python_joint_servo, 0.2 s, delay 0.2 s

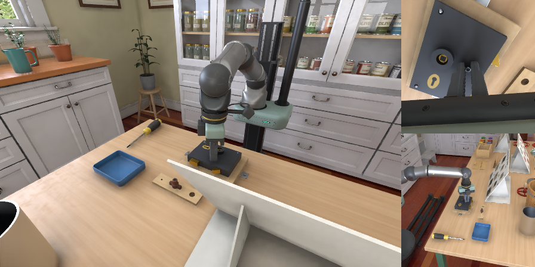R joints -1 58 18 39 -15 85 -108, 737 88 54, 0 0 -100, 86 51 0, 8. Torso joints 336. Base. Camera 1128 287 397, -73 -45 -52, -52 85 -1
arm.servo_j([-0.025, 1.017, 0.306, 0.675, -0.258, 1.476, -1.886])
arm.gripper.move(0.008)
torso.move(0.336)
base.move(0.000, 0.000, 0.000)

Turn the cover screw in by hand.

arm.servo_j([-0.071, 1.009, 0.172, 0.673, -0.144, 1.467, -1.057])
arm.gripper.move(0.000)
